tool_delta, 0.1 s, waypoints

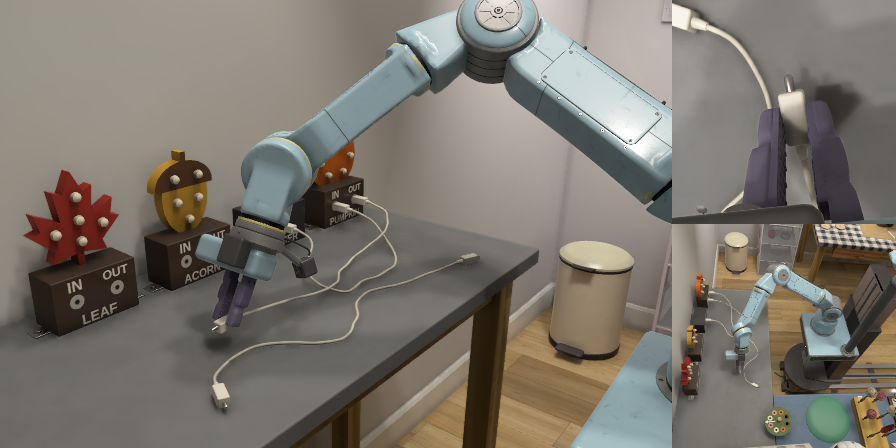R -128 372 704, -30 87 -39, -79 0 61, 13. Camera 1222, 0 34 94, 100 0 0

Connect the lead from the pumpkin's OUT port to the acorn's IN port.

R504512483491500515487
